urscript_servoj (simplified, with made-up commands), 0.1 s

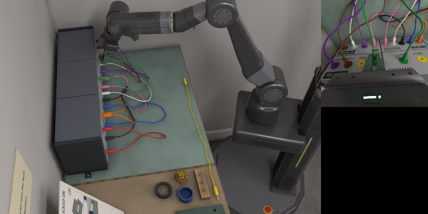R joints -11 41 53 4 67 -13, 730 75 149, 31 13 -94, -38 93 0, 11. Torso joints 358. Base. Camera 263 1071 1130, 15 -63 -77, -97 -22 -1
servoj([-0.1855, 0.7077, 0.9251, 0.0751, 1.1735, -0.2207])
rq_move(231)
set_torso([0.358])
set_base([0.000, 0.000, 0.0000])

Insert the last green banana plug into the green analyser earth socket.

servoj([-0.1857, 0.7117, 0.9197, 0.0753, 1.1707, -0.2201])
rq_move(255)
set_base([0.000, 0.000, 0.0001])
